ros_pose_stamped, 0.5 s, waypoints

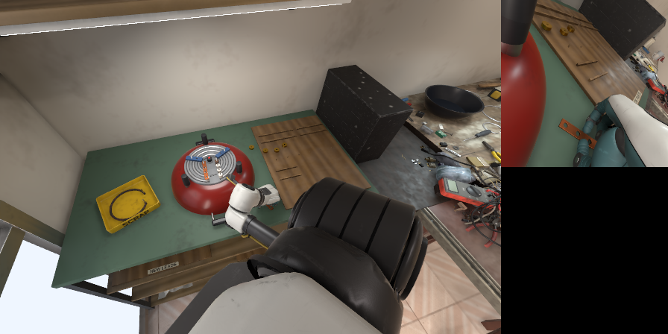R 252 -420 -4, -1 -6 -100, -19 -98 6, 3, tips 17 33 106, 18 58 108, 7 44 64, -10 41 56, -21 41 52. Base. Head -51 51. Camera 37 -63 732, 40 -49 -78, -78 -63 0
pose: {position: {x: 0.2521, y: -0.4205, z: -0.0038}, orientation: {x: 0.995, y: -0.094, z: -0.002, w: 0.030}}
gripper: {position: 0.0029}
thumb: {thumb_x: 0.0174, thumb_y: 0.0333, thumb_z: 0.1063}
index: {index_x: 0.0182, index_y: 0.0579, index_z: 0.1084}
middle: {middle_x: 0.0067, middle_y: 0.0443, middle_z: 0.0635}
ring: {ring_x: -0.0095, ring_y: 0.0414, ring_z: 0.0565}
little: {little_x: -0.0215, little_y: 0.0406, little_z: 0.0517}
base: {forward: 0.0000, left: 0.0000, turn_left: 0.000}
head: {pan: -0.890, tilt: 0.888}

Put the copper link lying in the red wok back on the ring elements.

pose: {position: {x: 0.2681, y: -0.4164, z: 0.0646}, orientation: {x: 0.999, y: -0.031, z: -0.002, w: 0.030}}
gripper: {position: 0.0000}
thumb: {thumb_x: 0.0179, thumb_y: 0.0375, thumb_z: 0.1037}
index: {index_x: 0.0193, index_y: 0.0513, index_z: 0.1049}
middle: {middle_x: 0.0067, middle_y: 0.0443, middle_z: 0.0634}
ring: {ring_x: -0.0096, ring_y: 0.0416, ring_z: 0.0561}
little: {little_x: -0.0214, little_y: 0.0416, little_z: 0.0508}
base: {forward: 0.0000, left: 0.0002, turn_left: 0.000}
